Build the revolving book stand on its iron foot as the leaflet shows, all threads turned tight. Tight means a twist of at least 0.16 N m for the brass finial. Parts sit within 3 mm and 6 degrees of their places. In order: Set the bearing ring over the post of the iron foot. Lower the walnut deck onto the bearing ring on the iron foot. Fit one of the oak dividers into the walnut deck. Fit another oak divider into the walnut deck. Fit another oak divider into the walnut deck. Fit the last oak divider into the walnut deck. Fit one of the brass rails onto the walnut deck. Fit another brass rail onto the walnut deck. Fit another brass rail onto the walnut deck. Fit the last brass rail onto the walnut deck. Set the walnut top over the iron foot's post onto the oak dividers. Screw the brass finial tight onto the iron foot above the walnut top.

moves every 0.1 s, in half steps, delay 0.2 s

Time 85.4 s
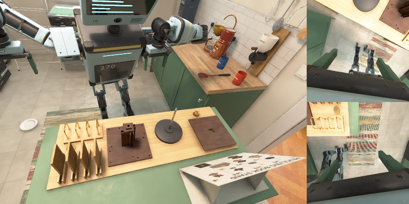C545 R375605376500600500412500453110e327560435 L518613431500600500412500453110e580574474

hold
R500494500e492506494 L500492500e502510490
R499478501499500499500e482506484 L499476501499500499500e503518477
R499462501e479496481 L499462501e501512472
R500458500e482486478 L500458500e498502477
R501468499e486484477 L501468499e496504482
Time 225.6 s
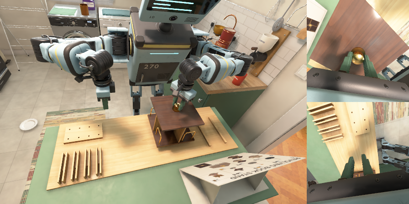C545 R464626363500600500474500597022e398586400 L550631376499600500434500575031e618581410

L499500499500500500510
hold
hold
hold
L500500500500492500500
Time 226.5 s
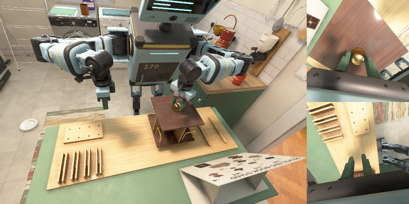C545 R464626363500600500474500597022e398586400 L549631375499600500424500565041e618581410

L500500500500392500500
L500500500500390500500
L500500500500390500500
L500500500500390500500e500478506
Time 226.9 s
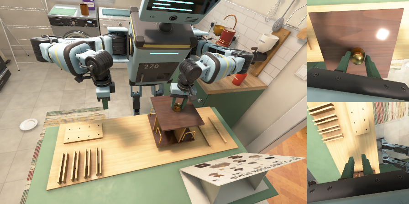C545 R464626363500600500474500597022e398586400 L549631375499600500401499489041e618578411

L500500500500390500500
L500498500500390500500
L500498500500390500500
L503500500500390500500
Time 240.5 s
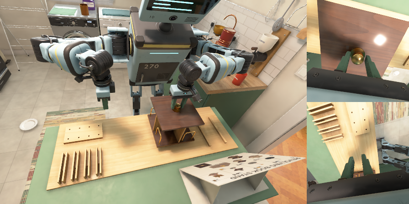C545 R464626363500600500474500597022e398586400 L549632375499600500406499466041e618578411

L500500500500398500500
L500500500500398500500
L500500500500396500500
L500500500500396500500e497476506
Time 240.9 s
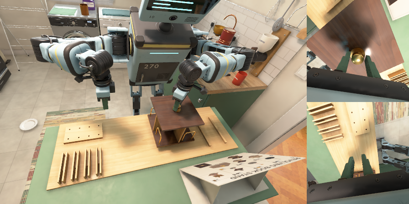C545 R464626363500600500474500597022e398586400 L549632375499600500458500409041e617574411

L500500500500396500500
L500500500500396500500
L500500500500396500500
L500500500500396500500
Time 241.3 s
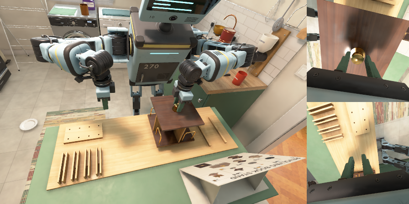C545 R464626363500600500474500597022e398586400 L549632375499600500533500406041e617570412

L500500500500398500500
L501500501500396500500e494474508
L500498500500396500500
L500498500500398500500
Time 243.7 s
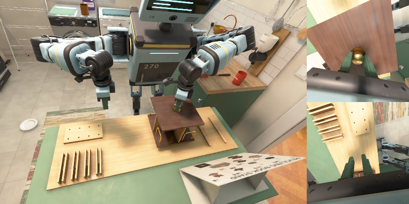C545 R464626363500600500474500597022e398586400 L549632376500600500539501592031e611555417

L500500500500604500500
L500500500500604500500
L500500500500604500500e506522492
L500500500500602500500
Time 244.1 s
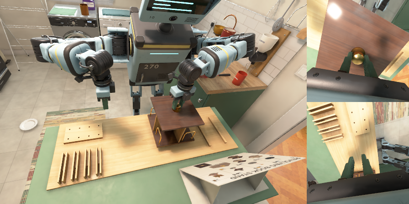C545 R464626363500600500474500597022e398586400 L549632376499600499593501538031e614561415

L500500500500602500500
L500500500500604500500
L500500500500604500500e503518494
L500500500500604500500
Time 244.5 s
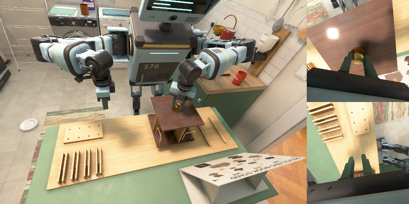C545 R464626363500600500474500597022e398586400 L549632376499600499593500462031e616566414

L500500500500604500500
L500500500500604500500
L499500499500602500500e502516496
L499500499500602500500
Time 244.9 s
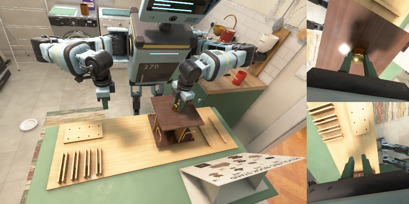C545 R464626363500600500474500597022e398586400 L549632376499600500538500408031e617571412

L499500499500604500500
L499500499500604500500
L500500497500604500500e500510497
L500500497500604500500
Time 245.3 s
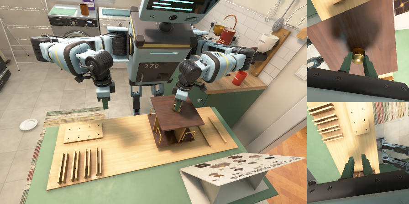C545 R464626363500600500474500597022e398585400 L549632376499600500463500407031e618575411

L499500499500604500500
L499500499500604500500
L499500499500604500500
L499500499500604500500e501508499
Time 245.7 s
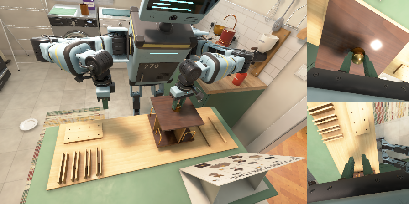C545 R464626363500600500474500597022e398586400 L549632376499600500408499461031e618578411

L499500499500604500500
L499500499500604500500
L499500499500596500500
L499500499500560500500
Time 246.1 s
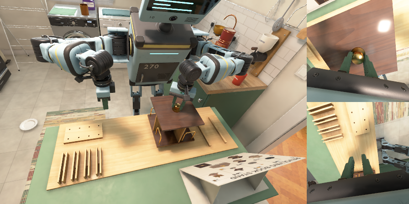C545 R464626363500600500474500597022e398586400 L549632376499600500407500537031e618581410

L499500499500522500500
hold
hold
L499500499499498501510
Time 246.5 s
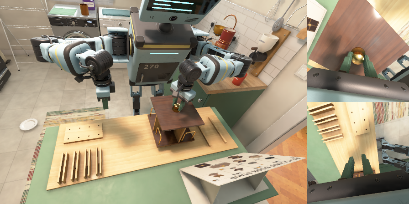C545 R464626363500600500474500597022e398586400 L550632376500600500434500575031e618583410

hold
hold
hold
L500500500500494500500
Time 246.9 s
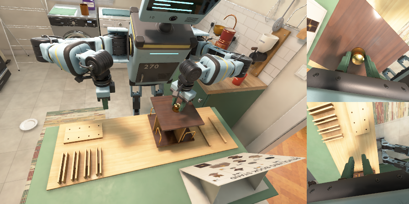C545 R464626363500600500474500597022e398586400 L549632376499600499434500575041e619583410

L500500500500458500500e499490501
L500500500500418500500
L499500501500398500500
L499500501501396499500
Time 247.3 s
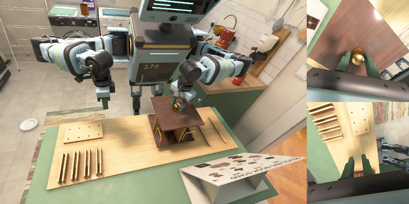C545 R464626363500600500474500597022e398586400 L549632375499600499425500566041e618582410

L500498500500396500500e496484501
L501500499500398500500
L500500500501396501500
L500500500500396500500e501486504
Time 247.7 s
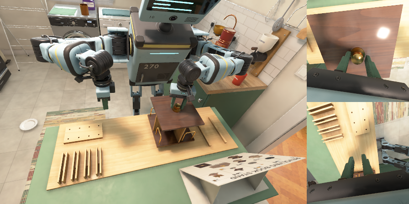C545 R464626363500600500474500597022e398586400 L549632376500600500400500494041e618579410

L500500500500396500500
L500500500500398500500e500478506
L500502500500398500500
L500500500500396500500
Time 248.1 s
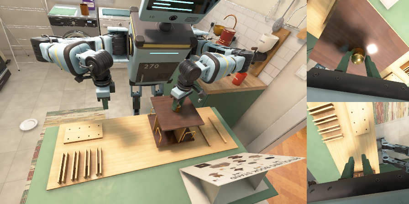C545 R464626363500600500474500597022e398586400 L549632375500600500434500425041e618576411

L500498500500396500500
L501500499500396500500
L500500500500398500500
L500500500500396500500e497478506
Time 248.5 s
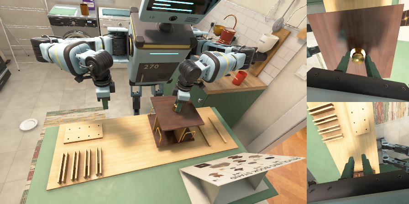C545 R464626363500600500474500597022e398586400 L549632375500600500506500400041e617573412

L500500500499398499500
L500500500499396499500
L501502501500396500500e494480506
L500498500500398500500
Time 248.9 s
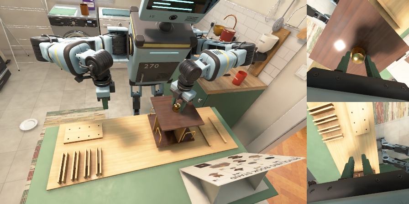C545 R464626363500600500474500597022e398585400 L549632375500600500574500433041e616568413

L500500500500398500500
L500498500500396500500e493472510
L500500500500396500500
L500500500500396500500
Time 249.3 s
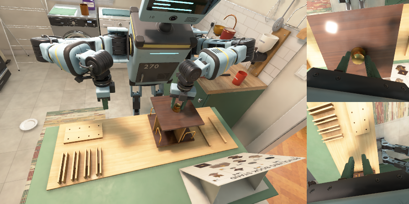C545 R464626363500600500474500597022e398586400 L549632375500600500600500504041e615564414

L500500500500396500500
L500500500500398500500
L500500500500398500500
L500500500500404500500e483470511
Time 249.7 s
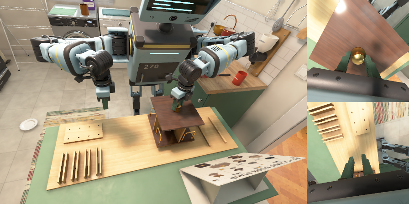C545 R464626363500600500474500597022e398586400 L549632375499600500574501567041e613559416

L500500500500438500500
hold
hold
hold
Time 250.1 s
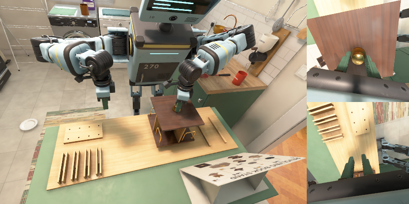C545 R464626363500600500474500597022e398586400 L549632375499600499510501600041e610553418

L500500500500500500483
hold
hold
hold
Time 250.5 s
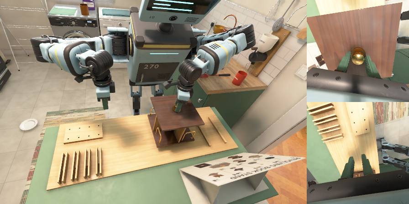C545 R464626363500600500474500597022e398586400 L549632375499600500508500600033e610553418

L500500500500524500500
L500500500500566500491
L500500500500594500500
L500500500500602500500
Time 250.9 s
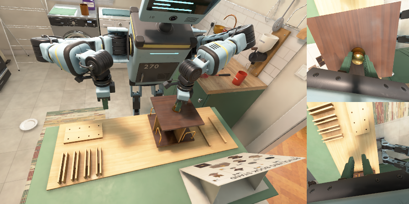C545 R464626363500600500474500597022e398586400 L549632376499600500515500599031e610554417

L499500499500602500500
L499500499500604500500
L500500500500604500500e507520493
L500500500500604500500
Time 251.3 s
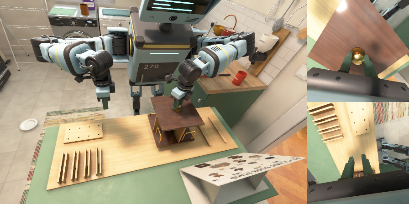C545 R464626363500600500474500597022e398586400 L549632376500600500577500563031e613560415

L500500500500604500500
L500500500500604500500
L499500499500604500500
L499500499500604500500e504516496
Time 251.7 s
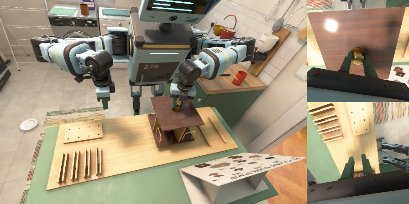C545 R464626363500600500474500597022e398586400 L549632376500600500599500490031e615565414

L499500499500604500500
L500500500500604500500
L500498500500602500500
L499498499500602500500
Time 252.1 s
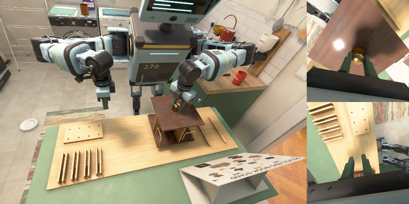C545 R464626363500600500474500597022e398586400 L549632376500600500563500422031e616569413

L499498499500604500500e503514497
L499498499500604500500
L499498499500604500500
L499498499500602500500
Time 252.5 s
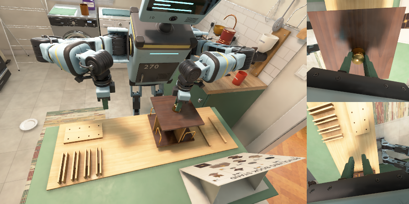C545 R464626363500600500474500597022e398586400 L549632376500600499491499400031e617574412

L499498499500604500500e500510497
L499498499500604500500
L499498499500602500500
L499498499500604500500
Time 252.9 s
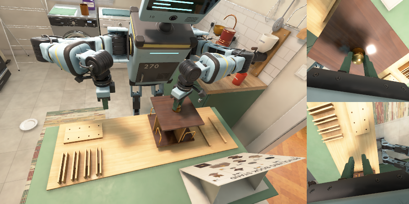C545 R464626363500600500474500597022e398586400 L549632376499600499423499436031e618577411

L499498499500604500500e497508497
L499498499500604500500
L499498499500604500500
L499498499500604500500
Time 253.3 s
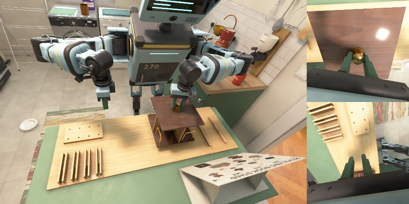C545 R464626363500600500474500597022e398586400 L549632376499600500400499509031e618580410

L499498499500582500500
L500500500500540500500
hold
L501500501500504500500
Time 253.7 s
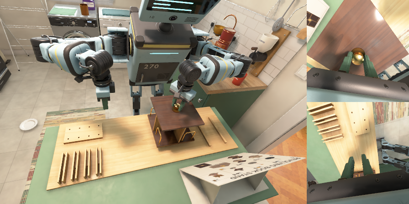C545 R463626363500600500474500597022e398586400 L549632375499600500430500571032e618583410

hold
L501500501500504500515
hold
hold
